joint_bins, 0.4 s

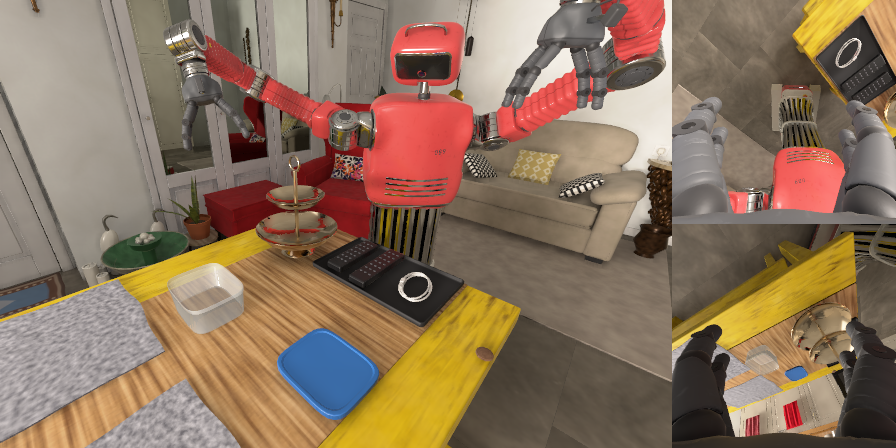R joints 67 127 -41 101 -49 96 61, 269 -583 273, 21 24 -95, -33 93 17, 126, tips 18 -74 147, 18 74 147, -18 74 147, -18 -74 147. L joints 137 27 -83 84 -58 115 -24, 478 125 383, 1 0 -100, 0 -100 0, 126, tips 18 74 147, 18 -74 147, -18 -74 147, -18 74 147. Torso joints 265. Camera 1082 -298 410, -90 3 -43, 3 100 1

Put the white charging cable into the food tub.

175 101 79 116 108 131 77 255 128 128 128 128 128 128 128 128 128 128 128 128 129 128 128 127 128 129 128 255 128 128 128 128 128 128 128 128 128 128 128 128 127
